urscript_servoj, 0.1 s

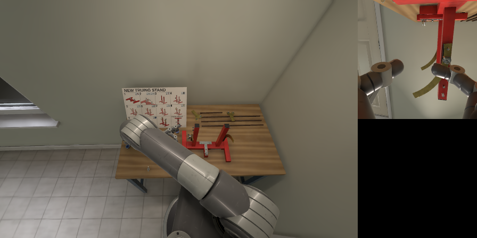R joints -66 83 -6 70 -71 125 32, 361 266 136, 6 -98 -20, 100 5 6, 43, tips 0 -34 163, 30 123 158, 0 32 161, -30 124 157. Torso joints 975. Base. Camera 9 173 981, 54 12 -83, 22 -98 0
servoj([-1.1469, 1.4449, -0.0977, 1.2151, -1.2357, 2.1817, 0.5563])
rq_move(183)
set_thumb([0.000, -0.034, 0.163])
set_index([0.030, 0.123, 0.158])
set_middle([0.000, 0.032, 0.161])
set_ring([-0.030, 0.124, 0.157])
set_torso([0.975])
set_base([0.000, 0.000, 0.0000])

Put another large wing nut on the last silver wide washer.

servoj([-1.1296, 1.2903, -0.0308, 1.4402, -0.9645, 1.8539, 0.9456])
rq_move(189)
set_thumb([0.000, -0.033, 0.158])
set_index([0.030, 0.124, 0.157])
set_middle([0.000, 0.028, 0.160])
set_ring([-0.030, 0.125, 0.157])
